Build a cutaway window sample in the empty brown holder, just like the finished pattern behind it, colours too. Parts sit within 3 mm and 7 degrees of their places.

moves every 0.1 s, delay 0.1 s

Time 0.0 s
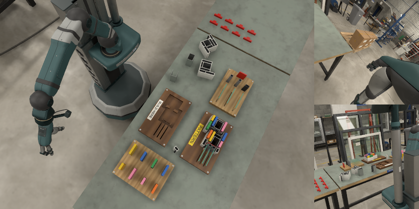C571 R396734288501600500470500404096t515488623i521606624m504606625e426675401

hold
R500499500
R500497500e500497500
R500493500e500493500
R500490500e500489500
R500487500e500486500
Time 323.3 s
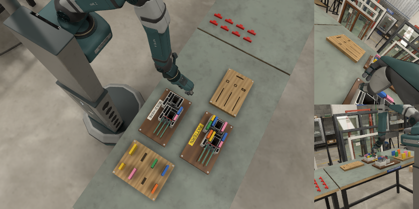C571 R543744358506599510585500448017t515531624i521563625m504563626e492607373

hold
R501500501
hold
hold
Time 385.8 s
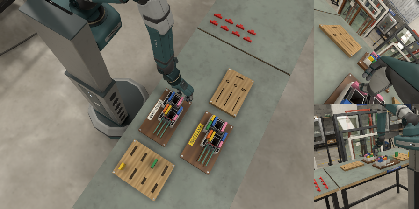C571 R544745348499600498586500448017t515531624i521563626m504563625e496608375

R529500494502501499500
hold
R501499500
hold
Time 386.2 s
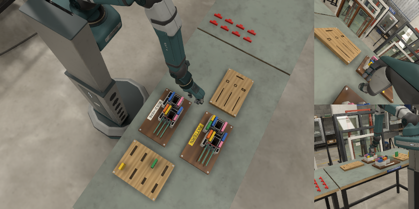C571 R554746346499600500585501447017t515531624i521563626m504563625e499612376

hold
B495500500
B485500500
B475500500
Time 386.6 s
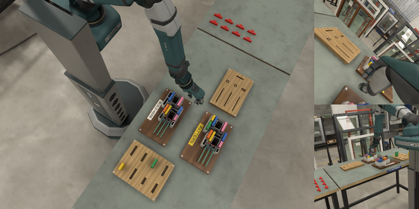C571 R554746345500600500585500448017t515531624i521563626m504563625e499612375

B466500500
B457500500
B449500500
B443500500
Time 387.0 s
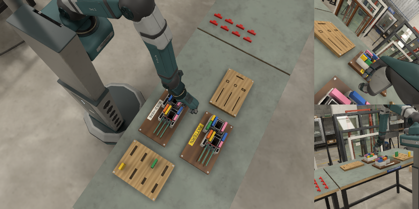C571 R545746331500600500585500447017t515531624i521563626m504563625e491612363

R499500499 B438500500
B435500500
B433500500
B433500500
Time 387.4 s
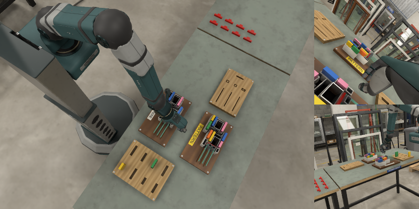C571 R530746307500600500585500447017t515531624i521563626m504563625e477612340

B435500500
B439500500
B444500500
B450500500
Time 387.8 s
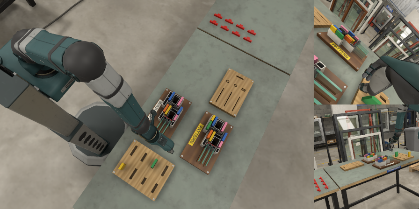C571 R516746283500600500585500447017t515531624i521563626m504563625e462612316

B457500500
B466500501
B476500501
B487500500
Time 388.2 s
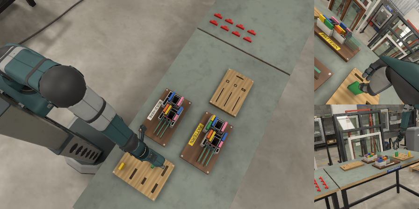C571 R506746268500600500585500448017t515531624i521563626m504563625e451612298

hold
hold
hold
hold
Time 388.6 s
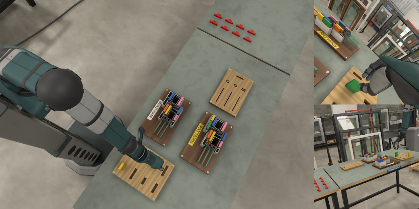C571 R506746267500600500585500448017t515531624i521563626m504563625e450612297

R500512499t500496500i500504500m500503500
R501523500499499500500t500494500i500506500m500505500
R501524500
R500517500
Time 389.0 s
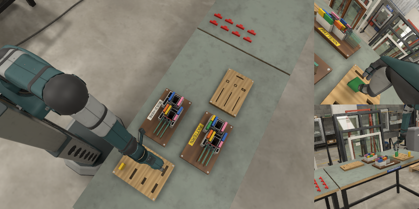C571 R506752267500600499586500448025t515527624i521567626m504567625e452616296

R498509500
hold
hold
hold
Rt500504501i500494500m500495500
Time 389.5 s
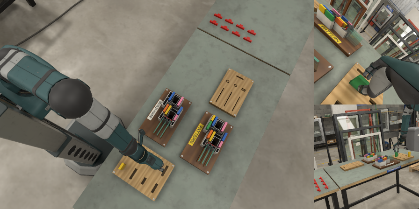C571 R506755267500600499586500448028t515525624i521569626m504568625e454620295

hold
Rt500505500i500494500m500495500
Rt500506500i500494500m500494500
Rt500506500i500494500m500495500
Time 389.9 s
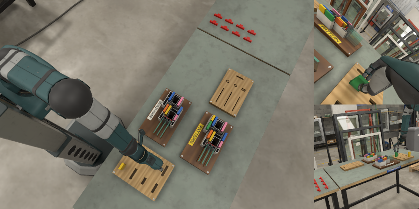C571 R505755267500600499586500448018t515529625i521562626m504563625e454620295

Rt500505500i500494500m500494500
Rt500506500i500493500m500494500
Rt500502500i500496500m500494500
Rt500504499i500497499m500499499
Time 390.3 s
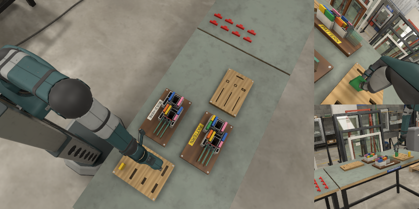C571 R506755267500600499586500448008t515534625i521556627m504557626e454620295

Rt501510496i500495497m501499498
Rt501515495i499492497m501498498
Rt501515495i499491496m501496498
R500496500i499490496m500495498
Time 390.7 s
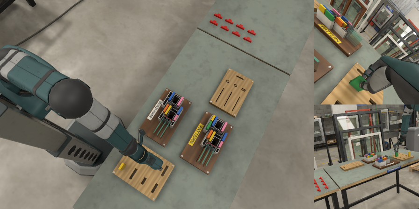C571 R505755267500600499586500448006t515535624i521556626m504557625e454620295

R500489500
R500482501
R500477501
R500471500
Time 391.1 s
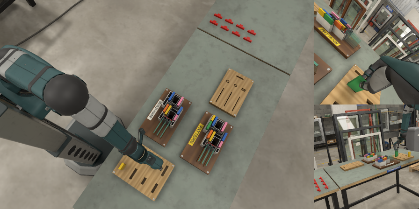C571 R506750267500600499586500448006t515535624i521556626m504557625e452616296

R500464500
R493463502499500499500
R480469507496499496500
R468479510494499494500
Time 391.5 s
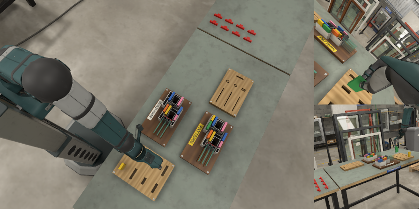C571 R503735268502600498586497449006t515535624i521556626m504557625e446604299

R460491513492499492500
R455500514491499491500
R454502515490499492500
R456503513490500492500
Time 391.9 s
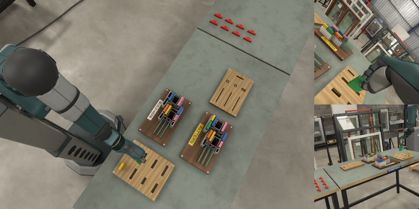C571 R484731274515597483585478452006t515535624i521556626m504557625e441598300

R459503510489501491500
R470502506491501493500
R487502502
R497502501
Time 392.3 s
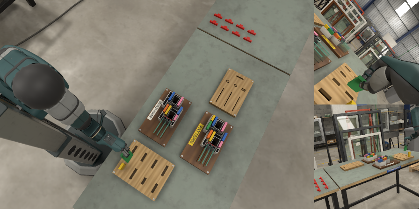C571 R472731277524593472582465454006t515535624i521556626m504557625e443604295

hold
R499500500
B502500500
B509500500
B520500500
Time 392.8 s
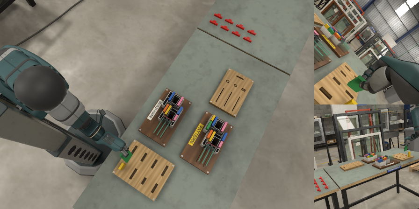C571 R472731277524593472582465454006t515535624i521556626m504557625e444604296

B531500500
B540500500
B548500500
B555500500
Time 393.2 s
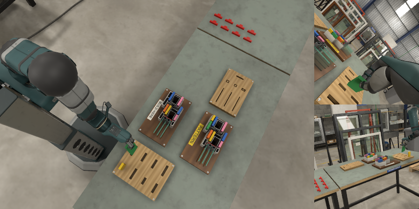C571 R478731288524593472582465454006t515535624i521556626m504557625e450604306

Rt503514496i500491497 B561500499
B565500499
B566500500
B566500500
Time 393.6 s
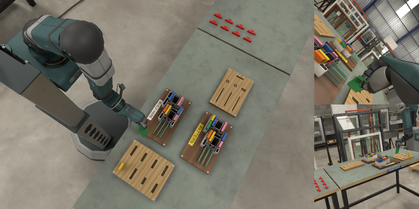C571 R494731313524593472582465454006t516535625i522556626m504557625e467604334

B565500500
B563500500
B558500500
B551500500
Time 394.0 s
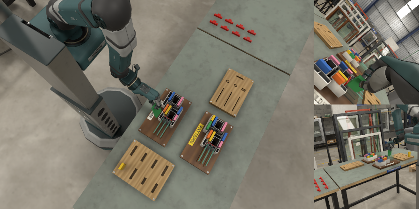C571 R507731334524593472582465454006t516535625i522556626m504557625e479604352

B543500500
B534500500
B524500500
B514500500
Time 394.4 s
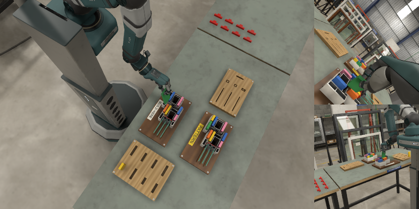C571 R517731351524593471582465454006t516535625i522556626m504557625e489604368

hold
hold
hold
hold
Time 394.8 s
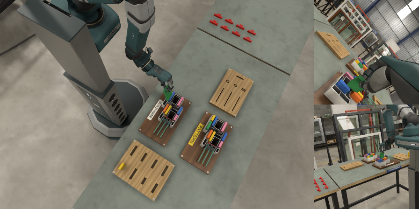C571 R519731354524593472582465454006t516535625i522556626m504557625e491604371

hold
hold
hold
R495503497501501503500
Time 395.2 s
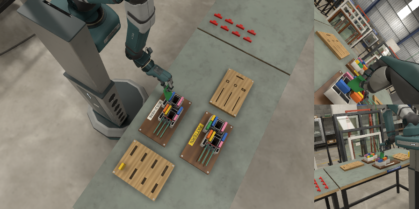C571 R519731354524593472582465454006t516535625i522556626m504557625e491604371

R491508495502501505500
R492516497499501502500
R494521501497499498500
R497515502497499498500
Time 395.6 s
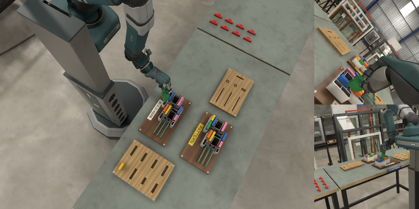C571 R516735352520594472582468453006t516535625i522556626m504557625e491607369

R499506501
hold
hold
R500503501500500499500
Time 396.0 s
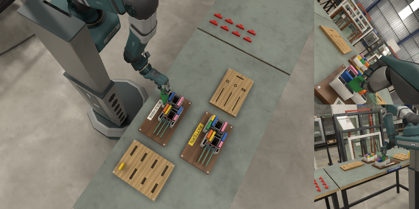C571 R516739353522593469582466455006t516535625i522556626m504557625e494613367

R499506501
R499505501
R499504501t501513495i499490496
R499502502
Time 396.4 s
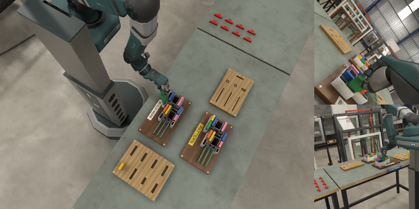C571 R515741353523592469582465455006t516535625i522556626m504557625e495617366

R499501503
R498500503
R499500502501500500500
R503500498505501504500
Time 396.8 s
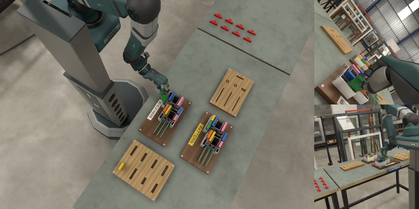C571 R515742354523592469582465455006t516535624i522555626m504556625e496617366

R507500494509502509500
R509500491511502512500
R511500490511502512500
R512501490511502513500
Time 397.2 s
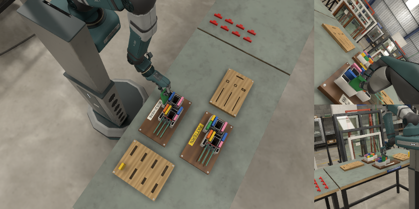C571 R517742352510598482584482449006t516535624i522555625m504556625e491606369

R511502490511501512500
R507501494507501508500
hold
R500499500
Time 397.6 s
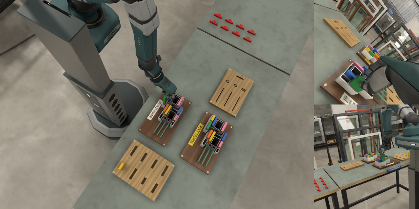C571 R520743349496600494584500446006t516535624i522555625m504556625e488603371

hold
hold
R499503499
R499505497499500500500
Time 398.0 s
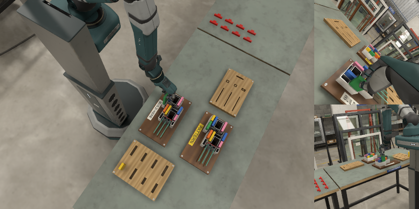C571 R520743349496600494584500446006t516535624i522555625m504556625e488602371

R499507497
R498508497
R499510498
R499512499
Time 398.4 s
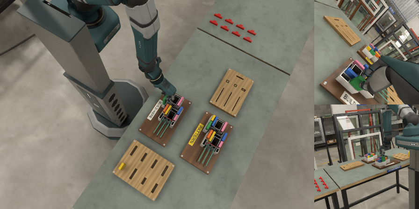C571 R520746348496600493584500446006t516535624i522555625m504556625e489605369

R499512499
R499510500
hold
hold
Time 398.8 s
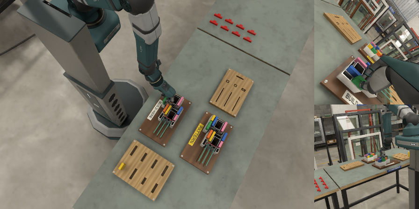C571 R520751347496600493584500446006t516535624i522555625m504556625e492610367

hold
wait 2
R499501500
hold
hold
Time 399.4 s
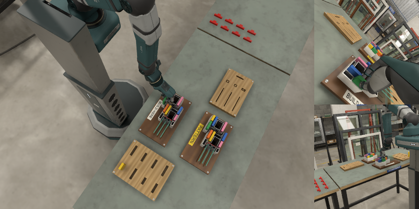C571 R520751348496600493584500446006t516535624i522555625m504556625e492610367

hold
Rt501507498i499495498m500498499
Rt500499500i500499500m500499500
Rt500498500i500502500m500502500
Rt500496500i500504500m500504500
Rt500496500i500505500m500505500
Rt500498500m500504500
hold
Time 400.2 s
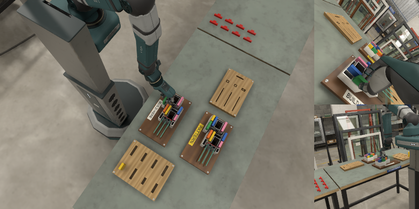C571 R520751348496600493584500446014t515531624i522559626m504560626e492610367

Ri500502500
R500496499
R500489499i500502500
R502486504i500502500m500501500
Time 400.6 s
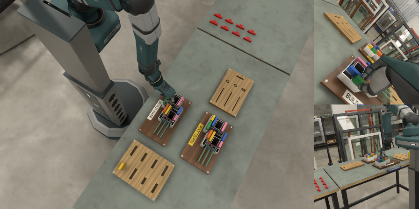C571 R520750347496600493584500446017t515530624i522562625m504562625e491610367

R506487512502499499500
R512492522504499498500
R517499532505499497500
R515502528505499497500i499500500
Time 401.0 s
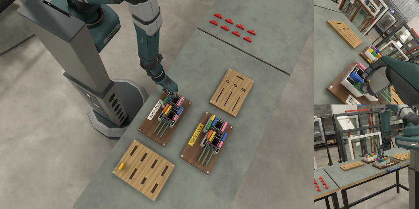C571 R523745354498600497585500447018t515530624i522563625m504563625e491605372

R508501515
hold
hold
hold
